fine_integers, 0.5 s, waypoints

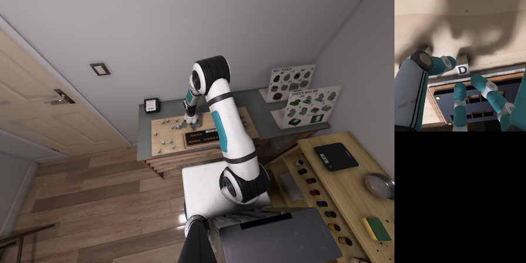R 562 120 882, 0 0 -100, -91 -42 0, 29, tips 0 -23 147, 112 -36 129, 13 19 146, -13 18 147, -112 -36 130. Base. Head -10 60. Camera 9 176 1747, 49 -9 -87, -17 -98 0
56247,12047,88180,26455,-16921,40,2944,0,-2276,14672,11237,-3622,12909,1329,1873,14646,-1329,1807,14671,-11244,-3647,12961,0,0,0,-1750,10463

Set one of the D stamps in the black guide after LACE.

56250,11245,86431,26458,-16914,37,2379,0,-1862,14571,11137,-3622,13009,1128,1562,14547,-1124,1503,14576,-11178,-3598,13006,1,-1,0,-1770,10465
